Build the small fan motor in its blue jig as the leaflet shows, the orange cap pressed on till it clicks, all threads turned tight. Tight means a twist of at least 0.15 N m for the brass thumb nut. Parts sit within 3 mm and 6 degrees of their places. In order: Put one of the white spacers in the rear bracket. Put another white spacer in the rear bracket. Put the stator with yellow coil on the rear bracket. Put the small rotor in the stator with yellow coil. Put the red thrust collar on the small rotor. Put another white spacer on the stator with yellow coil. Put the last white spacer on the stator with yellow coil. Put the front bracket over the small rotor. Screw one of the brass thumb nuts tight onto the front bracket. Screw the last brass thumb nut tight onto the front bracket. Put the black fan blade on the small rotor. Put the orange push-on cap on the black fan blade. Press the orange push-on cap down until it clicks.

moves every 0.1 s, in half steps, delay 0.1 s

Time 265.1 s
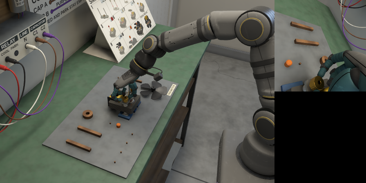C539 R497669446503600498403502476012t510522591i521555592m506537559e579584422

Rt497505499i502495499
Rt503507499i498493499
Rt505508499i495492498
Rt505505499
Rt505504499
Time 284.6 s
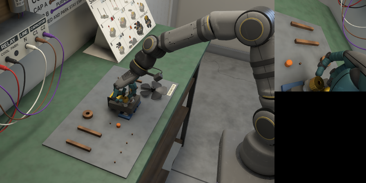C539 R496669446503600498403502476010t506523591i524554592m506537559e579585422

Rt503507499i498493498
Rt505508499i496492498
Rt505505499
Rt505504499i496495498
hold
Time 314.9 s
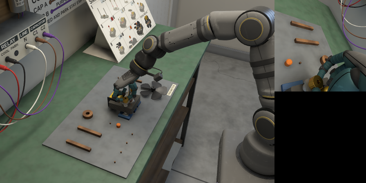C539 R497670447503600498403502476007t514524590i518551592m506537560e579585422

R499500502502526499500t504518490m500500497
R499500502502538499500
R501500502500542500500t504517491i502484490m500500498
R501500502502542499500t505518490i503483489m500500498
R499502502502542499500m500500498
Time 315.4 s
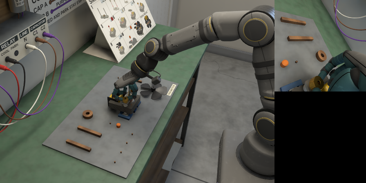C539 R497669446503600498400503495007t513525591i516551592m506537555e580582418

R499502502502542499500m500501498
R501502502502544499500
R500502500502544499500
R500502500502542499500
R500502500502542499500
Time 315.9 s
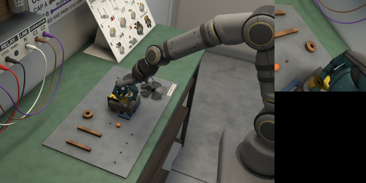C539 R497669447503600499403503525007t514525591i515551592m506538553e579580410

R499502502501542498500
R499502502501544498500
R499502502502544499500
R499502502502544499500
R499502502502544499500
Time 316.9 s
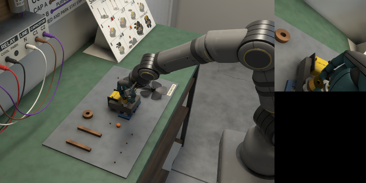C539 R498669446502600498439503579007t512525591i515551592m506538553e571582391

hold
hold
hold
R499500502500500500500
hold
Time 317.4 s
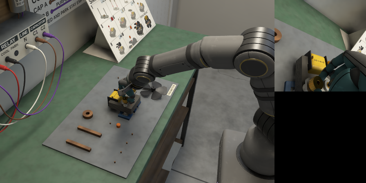C539 R498669446503600498453503588007t510525591i515551592m506538553e568583388

Rt509518490
hold
R499500502500500500500
R498500501
hold
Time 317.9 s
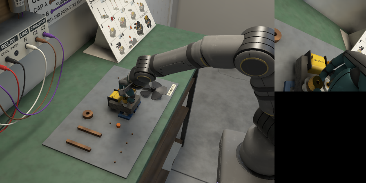C539 R498669447502600498452503588007t511525591i515550592m506538553e569583388

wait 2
Rt505511495i502491495
Rt500501500i500499500
Rt500499500i500501500
Rt500498500i500502500
Rt501497500i500502500
Rt501497500i500502500
Rt501493500i499508500m500499503
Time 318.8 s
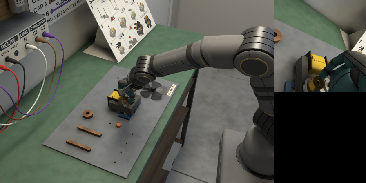C539 R498669446502600498452502588010t511523591i515552592m506538553e569583388

Rt501495500m500499506
Rt502499499i499505499m500498506
Rm500500506
R501500502
Rm500501503
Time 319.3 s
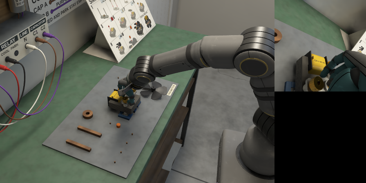C539 R498669446502600498452503588018t513518591i514560592m506536558e568583388

hold
hold
R498500501500486500500
R496502501500472500500
R497502503500462500500
R497500503498460501500
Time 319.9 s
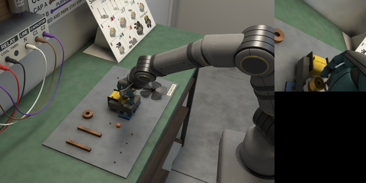C539 R498669446502600499449502586017t514519590i514560591m506537562e569582389

R499500502498458501500
R498500501498458501500
R498500501498458501500
R498498501498458501500
R499498502498458501500
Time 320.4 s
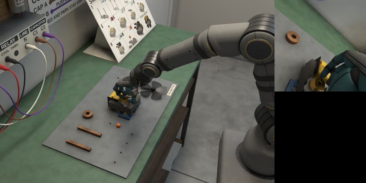C539 R497670447503600499422503563017t514519590i514560591m506537562e574580399

R500498500498458501500
R500498500498458501500
R498498501499458502500
R499500502499458502500
R498500501498458501500
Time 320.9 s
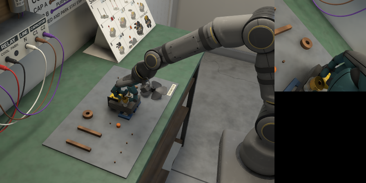C539 R497670447503600499406503535017t514519590i514560591m506537562e578580408

R498500501498458501500
R498498501498460501500
R500500500498472501500
hold
R500500500
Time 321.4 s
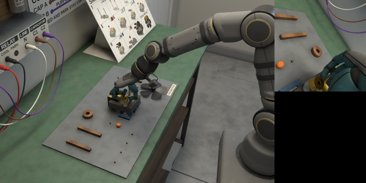C539 R497670447503600499400503505017t514519590i514560591m506537562e580582416

hold
hold
Rt501505500i501495500
hold
hold
Rt500500501i500496500
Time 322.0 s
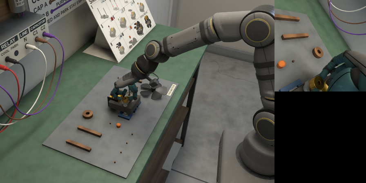C539 R497670447503600499400503503012t514522590i515556591m506537562e580582417

Rt499497500i500496501
Ri500496501
Ri501495500
Rt501504499i501497498
Rt502511496i502491494m500500498
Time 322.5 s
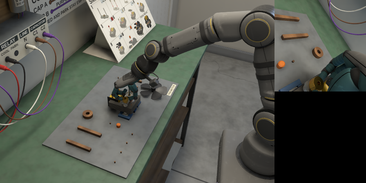C539 R497670447503600499400503503012t514520591i515551592m506537562e580582417

Rt502517493i503487491m500500497
hold
Rt502516493i503485491m500500497
R500500500500508500500
R500500500500520500500t502516492i504484490m500500497
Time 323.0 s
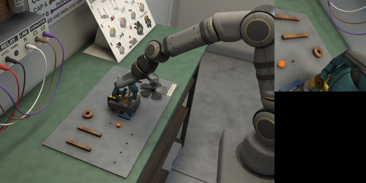C539 R497670447503600499400503504008t514524591i515551592m506537558e580582417

R500500500500532500500i503483490
R500500500502538499500i503483489m500500497
R501502502501540498500t503517491i504482489
R501502502501540498500m500500498
R499502502502540499500
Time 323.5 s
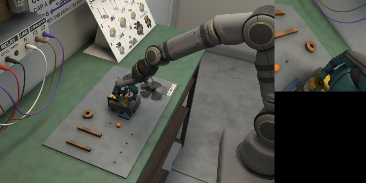C539 R497669446503600498404504529007t511524591i515551592m506537555e579580411

R499502502502540499500t506517491m500501498
R501502502502540499500
R499502502502540499500
R499502502502534499500
hold
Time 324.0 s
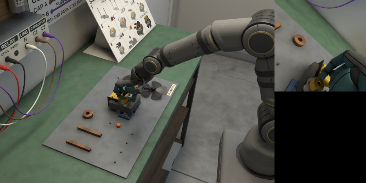C539 R497669446503600498417503556007t510524591i515551592m506538553e576579403

hold
R499502502
R499502502500502500500
hold
Rt509518490i504483489
R499502502502510499500
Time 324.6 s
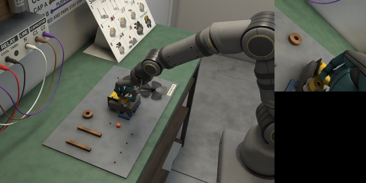C539 R497669446503600498421503561007t509524591i515550592m506538553e575580400

R498502501502524499500
R498504499502538499500
R496502499502544499500
R496502499502548499500
R496502499502548499500
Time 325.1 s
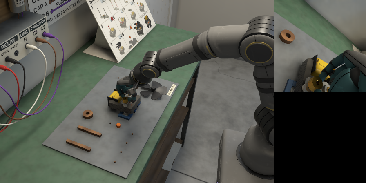C539 R498669447503600498433503575007t510525591i515549592m506538553e572581395

R496502499502540499500
R493502498t509518489i503485490
hold
hold
hold
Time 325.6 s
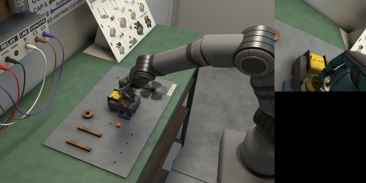C539 R498669447502600498454503589006t510525591i516548592m506538553e568583389

R496502501
hold
hold
hold
R498500501t510517488
hold
hold
hold
R498500501500500500500
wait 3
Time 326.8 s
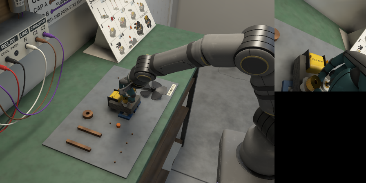C539 R499669447503600499453503588006t511526591i516549592m506538553e569583389

Rt508515491i502488493
Rt503506497i500495498
Rt500499500i501500500
Rt500498500i500502500
Rt500498500i500503500
Rt501497500i500503500
Rt501495499i500506500m500500501
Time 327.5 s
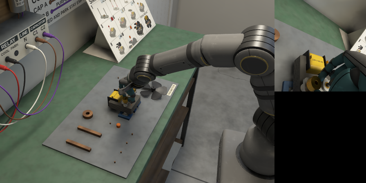C539 R498669447503600498453503588008t510524592i515551592m506538553e569583389

R501500502t502491500i499509500m500499505
Rt503495500m500498506
Rt503499500m500499506
Rt502502499m499500505
Rt501502499m499500504
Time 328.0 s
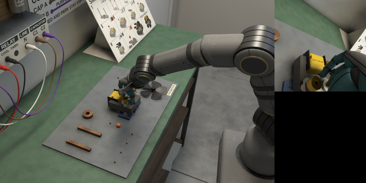C539 R498669447503600498453503588019t513517591i515560592m506536559e569583389

hold
Rt500501500m500500503
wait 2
R496502499500486500500
R491504496498472501500
R491504496498462501500
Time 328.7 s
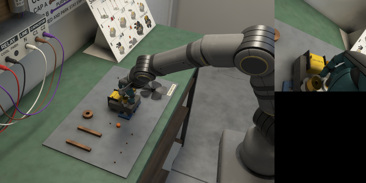C539 R498669447503600499452503588017t514519591i514560592m505537564e569583389

R496500499498460501500m500500499
R498498501498458501500
R499498502498458501500
R499500502498458501500
R498500501499458502500
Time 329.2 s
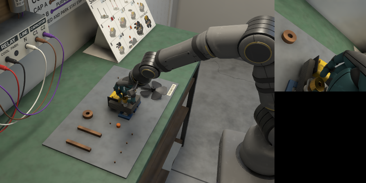C539 R497670447503600498427504568017t514519591i514560592m505537563e573580397

R500498500499458502500
R500498500498458501500
R500498500498458501500
R498498501498458501500
R499498502499458502500
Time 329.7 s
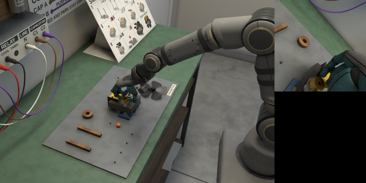C539 R497670446503600499409504541017t514519591i514560592m505537563e578580407

R499500502498458501500
R500500500498458501500
R500500500498460501500
R500500500498472501500
hold
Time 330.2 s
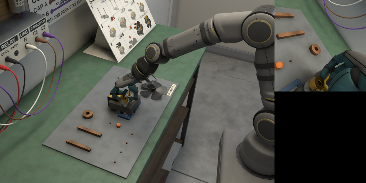C539 R497670447503600499401504510017t514519591i514560592m505537563e580581415

hold
hold
Rt500503500i500497500
Rt501505500i500495500
Ri500495500
Ri500495500
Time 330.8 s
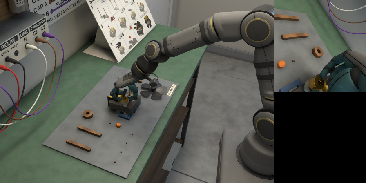C539 R497670447503600499400503504014t514521591i514558592m505537563e580582417

Rt500497500i501495500
Ri501495500
Ri501494500
Rt500503499i500497498m500500499
Rt501511496i502491494m500500498
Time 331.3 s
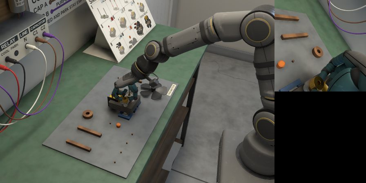C539 R497670447503600499400503504011t514520591i515551592m505536563e580582417

Rt502518493i503486490m500500497
Rt502517492i503485490
Rt502518491i503483489m500500497
R500498500501502502500
R501500502501516502500m500500497
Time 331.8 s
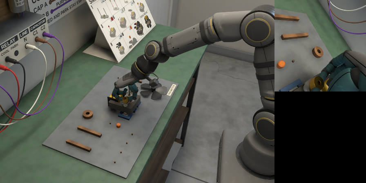C539 R497670447503600499400503504008t514524590i515551592m505537560e580582417

R501500502500530500500i504482488
R501500502501540498500
R501502502501542498500m500500497
R501502502502542499500
R500502500502544499500
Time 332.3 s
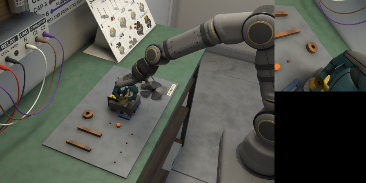C539 R497670447503600498403504525007t512524591i515551592m505537556e579580412

R501502502502544499500m500501498
R498502501502544499500
R499502502502544499500
R499502502502544499500
R498502501501544498500
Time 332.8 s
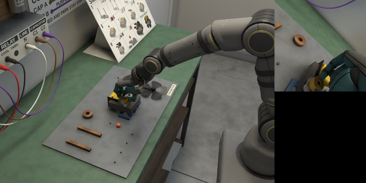C539 R497669447503600498417503556007t510525591i515550592m505538553e576579402

R498502501501544498500t508517490i504483489
R498502499502544499500
R498502499502542499500
R495502497502542499500
R495502497504540499500
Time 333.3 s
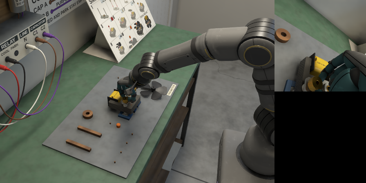C539 R498669447502600498440503580006t509525591i515549592m505538553e571581393

R493500496504528499500
R493500496502514499500t510519489i504484490
hold
hold
hold
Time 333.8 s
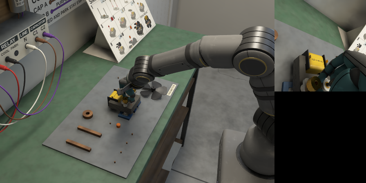C539 R498669447503600499456502590003t508527591i515547591m505538553e568583388

R498500501
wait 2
Rt511519487
R498500501
hold
R498500501
hold
Rt510520488i503486491
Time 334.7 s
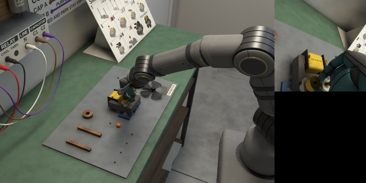C539 R499669448503600499456502590003t510526591i515546592m505538553e568583389

Rt506510495i501493496
Rt500499500i500500499
Ri500501500
Rt500498500i500502500
Rt501497500i500502500
Rt501496500i500504500
Rt503492499i499510499m500500502
Rt504491499i498511499m500499507
Rt504495499i499508500
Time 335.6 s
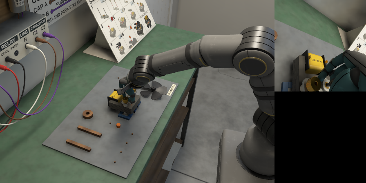C539 R498669448503600499456502590012t510521591i515552592m505538553e568583389

Rt502501499m500500509
Rt501503500m500500508
Rm500501507
hold
Rm500501503
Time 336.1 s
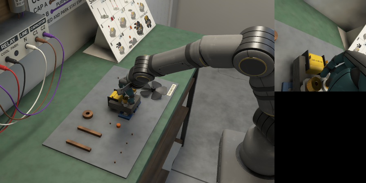C539 R498669447503600499456502590018t513518590i514560592m505536565e568583389

hold
hold
R498500501500492500500m500499500
R493502496498478501500
R492502494498464501500m500499499
R495502495498460501500m500500496
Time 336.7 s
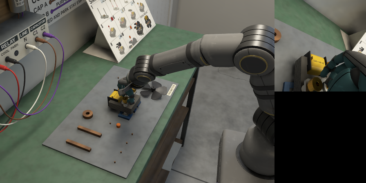C539 R497669447503600499449503586017t513519591i514560592m505536567e569583389

R498500499498458501500
R498500501498458501500m500500497
R501500502498458501500
R501500502498458501500m500500499
R501498502498458501500
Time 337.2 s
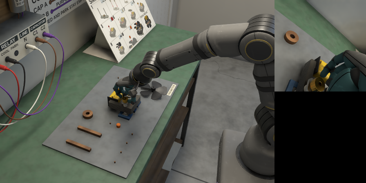C539 R497670447503600499424503565017t513519591i514560592m505536563e573580397

R498498501499458502500
R498498501499458502500
R498500501498458501500
R499498502498458501500
R501498502498458501500
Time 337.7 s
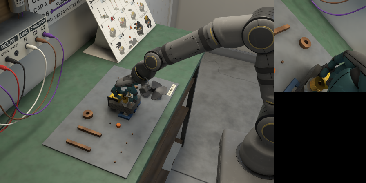C539 R497670447503600499407503537017t513519591i514560592m505536562e578580407

R500500500498458501500
R498500501498458501500
R498500501498468501500
R499498502498482501500
R500498500
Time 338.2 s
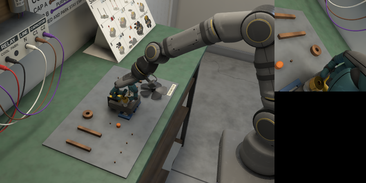C539 R497670447503600499400503509017t513519591i514560592m505536562e580581416

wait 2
Ri500499500
Rt501505500i500495500
hold
Ri500495500
Rt501501500i501495500
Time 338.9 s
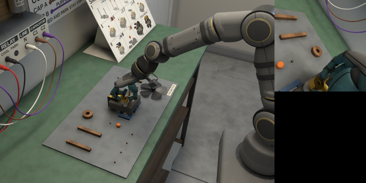C539 R497669447503600499400503507012t514522591i514556592m505536562e580582416

Rt500497500i501495500
Ri501495500
hold
Rt501508497i501494496m500500499
Rt501515494i502488492m500500497
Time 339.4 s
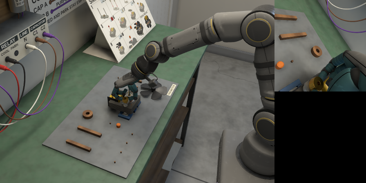C539 R497669447503600499400503507011t514520591i515551592m505536562e580582416

Rt502519492i503485489
Rm500500497
Rt502518492i504483489m500500497
hold
Rm500500497
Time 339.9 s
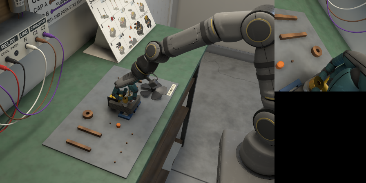C539 R497669447503600499400503507007t514524590i515551592m505536558e580581416

R501502502501508502500
R501502502500522500500
R501502502502534499500t502517491i504482488m500500498
R501502502501540498500
R501502502502542499500
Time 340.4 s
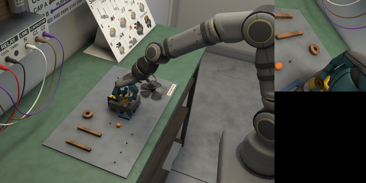C539 R497669446503600498401503515007t513524591i515551592m505536556e580581414

R501502502500542500500i504482489m500501499
R501502502502542499500
R499502502502542499500
R499502502502542499500
R499502502502542499500
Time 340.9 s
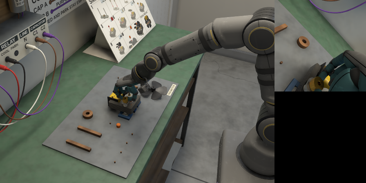C539 R497669446503600498412503547007t510525591i515551592m505537553e577579405

R499504502502544499500t508517490i504482488m500501499
R498504501502544499500
R498502501502542499500
R496502499502542499500
R496502499502532499500
